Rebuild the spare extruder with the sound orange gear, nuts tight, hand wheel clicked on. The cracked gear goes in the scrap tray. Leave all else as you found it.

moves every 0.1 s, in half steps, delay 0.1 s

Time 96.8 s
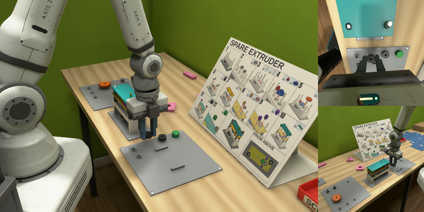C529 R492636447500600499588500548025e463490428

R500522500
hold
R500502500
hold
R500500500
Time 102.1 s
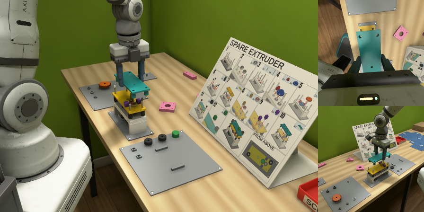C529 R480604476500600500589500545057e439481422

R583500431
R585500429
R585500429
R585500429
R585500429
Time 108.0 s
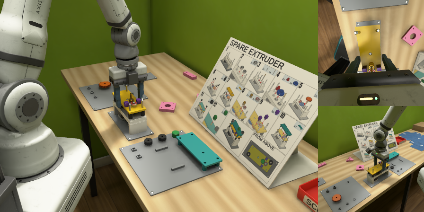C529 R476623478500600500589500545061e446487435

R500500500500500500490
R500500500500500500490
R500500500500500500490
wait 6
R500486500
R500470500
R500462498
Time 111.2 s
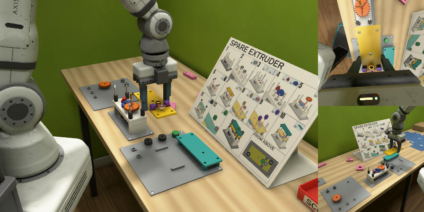C529 R498607442499600500589500545057e443480412

R534502445
R534510447
R532518451
R526526459
R521532469
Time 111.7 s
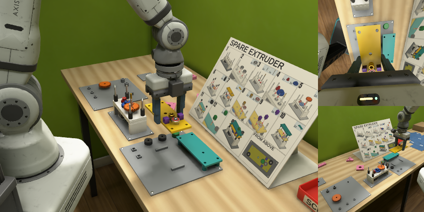C529 R507609429499600500589500545057e448481409

R515538479
R511542486
R504544490
R502544494
R500544498
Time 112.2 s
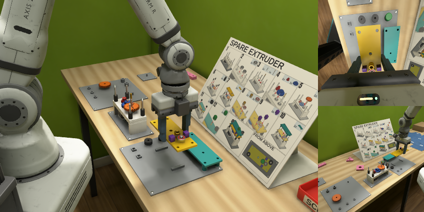C529 R510620424499600500589501545057e458484410

R500544500
R500544502
R500544500
R500540500
R500532500
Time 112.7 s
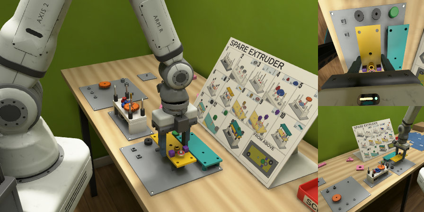C529 R510632424500600500589500545057e468489413

R500528500
R500526500
R500526500
R500524500
R500516500
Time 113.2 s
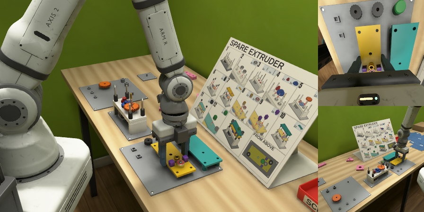C529 R510639424500600500589500545057e476494415

hold
hold
R500500500
hold
hold
hold
R500500500500500500516
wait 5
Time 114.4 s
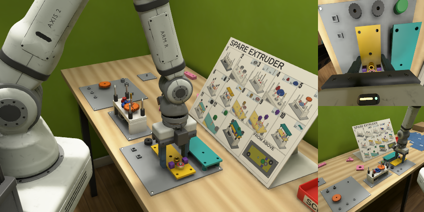C529 R510640424500600500589500545057e477495415

hold
hold
R500492500
R500472500
R498448500
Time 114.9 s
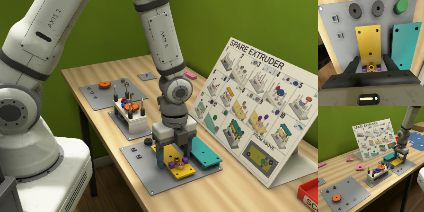C529 R510640424500600500589500545073e477495415

R498422500
R498406502
R496396506
R489402518500500500492
R476420539
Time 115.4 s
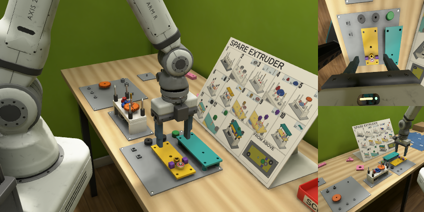C529 R509620425500600500589500545073e458485410

R462444559
R451468576
R445486586
R442498592
R440502592
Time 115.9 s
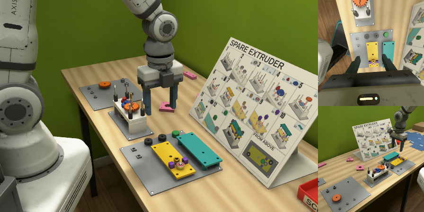C529 R499606440500600499589500545065e443480411

R440502590
R440504590
R442508590
R447522584
R457544566
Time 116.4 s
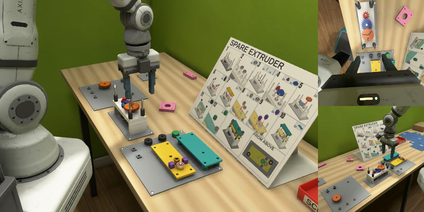C529 R484607464500600499589500545065e440481418

R472560547
R485564525
R494558510
R498548502
R500536500
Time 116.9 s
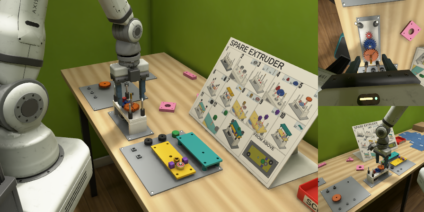C529 R478620474500600499589500545065e446485432

hold
R500504498
hold
R500500500500500500479
hold
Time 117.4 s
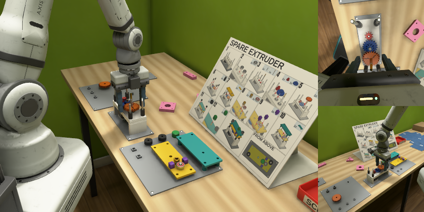C529 R478625474500600500589500545065e448487435

R500500500
hold
hold
hold
hold
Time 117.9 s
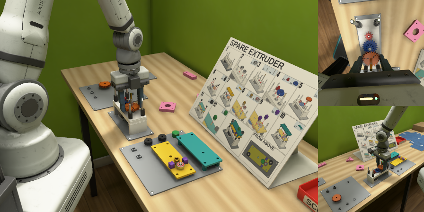C529 R478625474500600500589500545050e448487435

hold
R500480500
R500460500
R500446500
R500446500
R500444500
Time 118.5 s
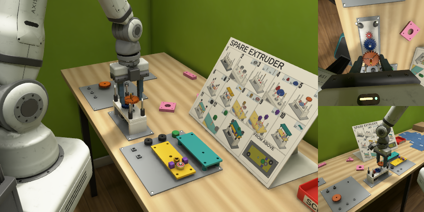C529 R478617474500600500589500545050e445485430

R500446498
R508456490
R521468481
R542484460
R560494442
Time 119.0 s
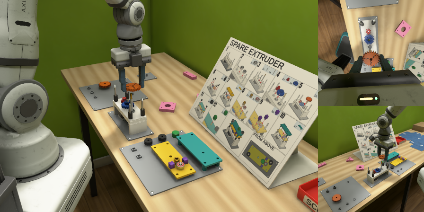C529 R481606471500600500589500545050e439481421

R573500429
R579500423
R581500419
R583500419
R583500419
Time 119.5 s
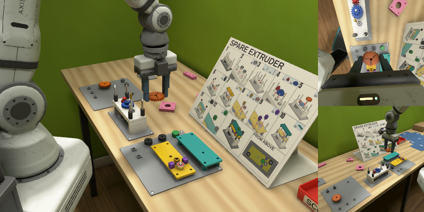C529 R500606452499600500589500545050e444481416

R583500419
R581500419
R581500421
R581500421
R583500419
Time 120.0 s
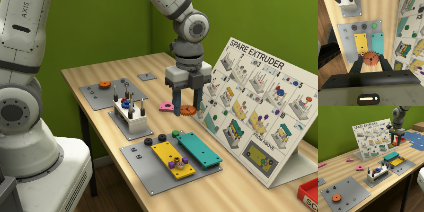C529 R520605432499600500589500545050e454483411

R583502419
R581502421
R581502421
R583502421
R581506421
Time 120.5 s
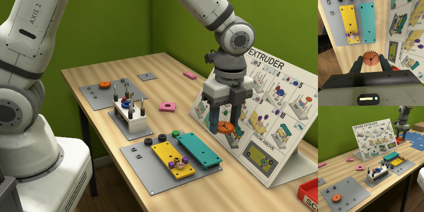C529 R541606411499600500589500545050e468488405

R581512421
R579520421
R579526425
R585530433
R590534445
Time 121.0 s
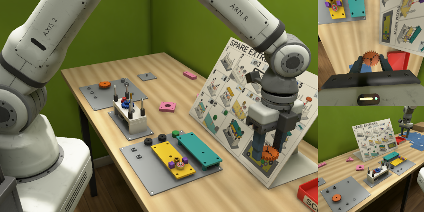C529 R562610391499600500589500545050e484498397

R598536462
R601538476
R604536492
R606536502
R600534510
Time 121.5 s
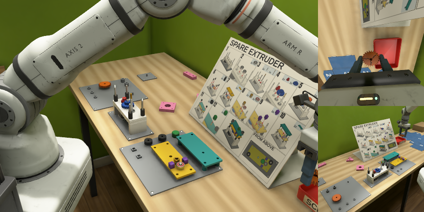C529 R588620383499600500589501545050e503519391

R586536511
R558538508
R532540503
R512524502
R504508502
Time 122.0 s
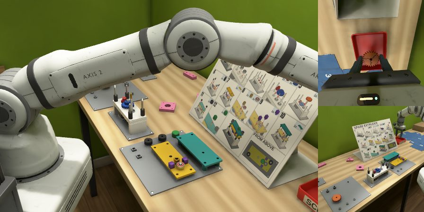C529 R604629384499600500589500545050e516542392

hold
hold
R496514498
R494526498
R496536498
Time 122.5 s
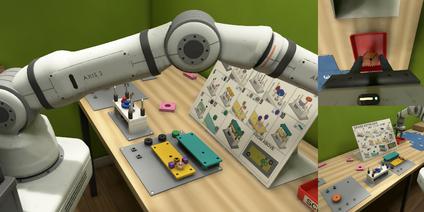C529 R604632384500600500589500545050e516543392

R500534500
R500534500
R500530500
R500518500
hold
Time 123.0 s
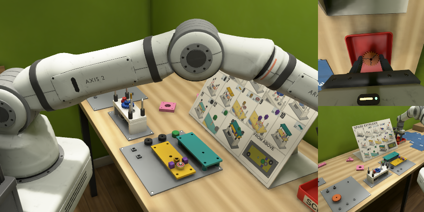C529 R604640384500600500589500545050e518547392

hold
R500502500
R500504500
R500506500
R500500500
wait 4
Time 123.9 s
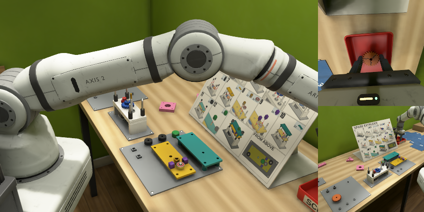C529 R604640384500600500589500545050e518547392

hold
R500500500500500500511
hold
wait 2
R500486500
R500462500
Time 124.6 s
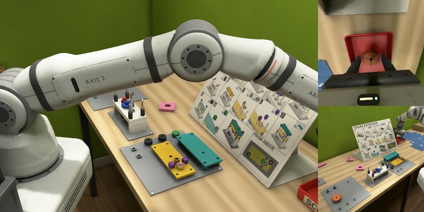C529 R604640384500600500589500545061e518547392

R492438500500500500504
R476422499
R450426496
R420440493
R400456494
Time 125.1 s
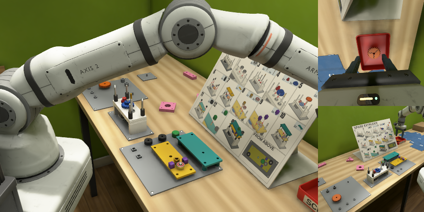C529 R599625384500600500589500545065e512534392

R392462500
R393462512
R397462526
R404464546
R415466567
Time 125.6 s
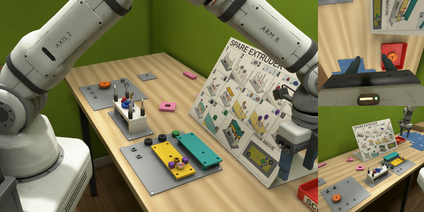C529 R572615385500600500589500545065e493507393

R427470581
R431476589
R430482591
R430488591
R430492591
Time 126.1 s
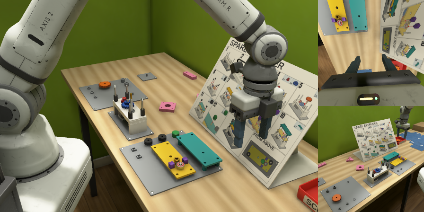C529 R552608406500600500589500545065e477494402

R430496591
R430498591
R430500591
R430500591
R430500593
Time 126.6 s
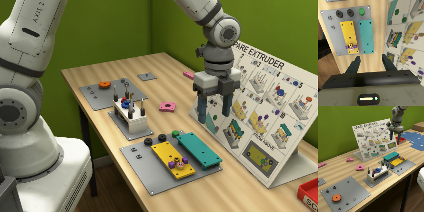C529 R534607430500600499589500545065e465488411

R430500593
R430500591
R430500591
R430500591
R430500591
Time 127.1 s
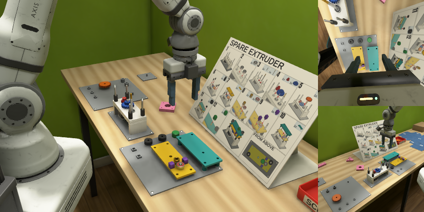C529 R516607454500600499589500545065e456485420

R430500591
R430500593
R430500593
R430500593
R430500591
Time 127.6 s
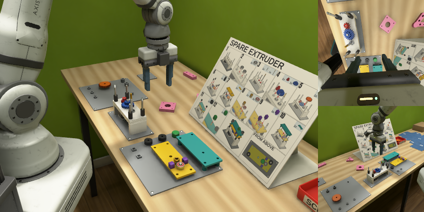C529 R498607478500600499589500545065e450485428

R430500591
R430500593
R430500593
R430500593
R430500591
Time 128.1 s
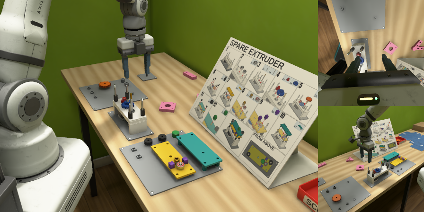C529 R479607502500600499589500545065e444488440

R430500591
R430500591
R430500591
R430500591
R430500591
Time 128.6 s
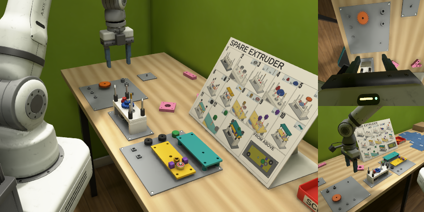C529 R461607526501600499589500545065e439494453

R433510585
R437528578502500502500
R452552562
R470572541
R485584521
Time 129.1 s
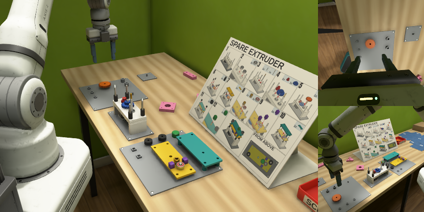C529 R445613547500600499589500545065e433505469

R496584508
R498574502
R500558498
R500536498
R500516498
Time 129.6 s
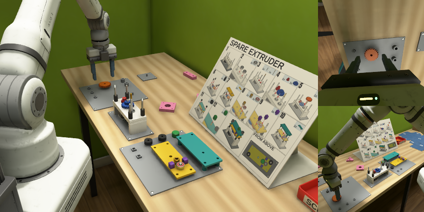C529 R443632550500600500589500545065e433515478

R500502500
hold
hold
R502506498500488500500
R504514496500478500500
R504524496500482500500
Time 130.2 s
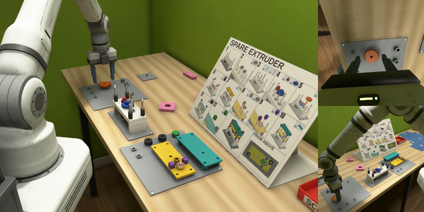C529 R443635549500600500588500548065e433516479

R502528498
R500520498
R500508500
hold
R500498500500500500479
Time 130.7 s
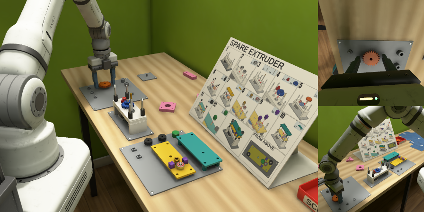C529 R444640549500600500584500555065e434519480

hold
hold
hold
R500500500
hold
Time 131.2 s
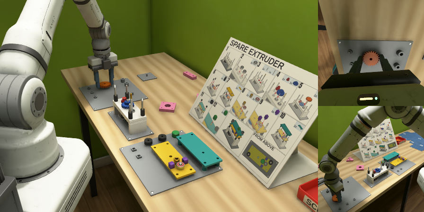C529 R444640549500600500584500555050e434519480

hold
R500500500500500500494
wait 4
R500476500
R500446500
R500414498
R500398496500502500500
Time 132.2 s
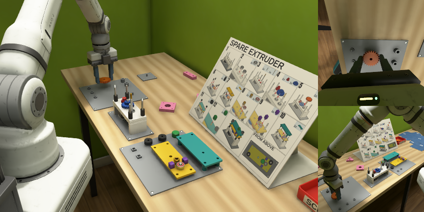C529 R444633549500600500584500555050e434516478

R504390490500504500500
R509392480500504500500
R522412455500504500500
R533438429
R542468408500504500500
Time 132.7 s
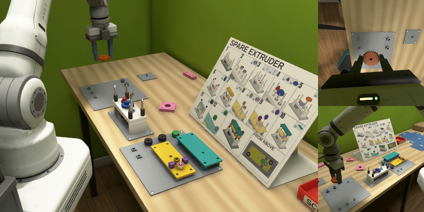C529 R447607542500600501585500552050e433502465

R546488398
R548500394498504500500
R550500394
R550500394498504498500
R550500394
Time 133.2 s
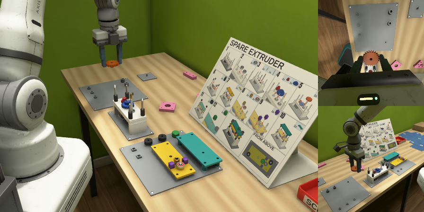C529 R459605516499600501587500550050e436490447

R548500396498504500500
R548500396498504500500
R548500394500504500500
R548498396
R544500408498504498500
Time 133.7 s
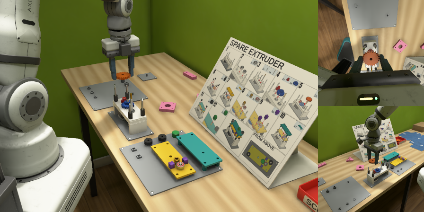C529 R471605488499600501589500547050e438483430

R535504427
R522514455
R511522478
R504518492
R502506500
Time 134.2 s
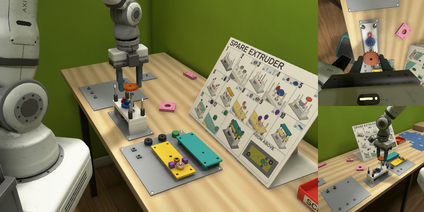C529 R477608474500600500589500545050e439481423

hold
hold
hold
R500504500
R500510500
R500512500
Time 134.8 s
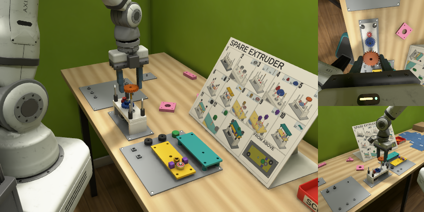C529 R478609474500600500589500545050e440482423

R500512500
R500510498
R500510500
R500512500
R500512500
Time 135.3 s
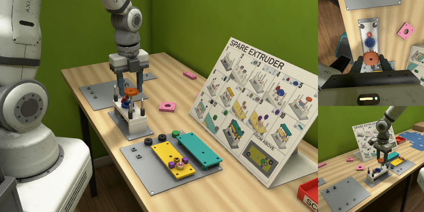C529 R478612474500600500589500545050e441482425

R500512500
R500510500
R500512500
R500512500
R500512500
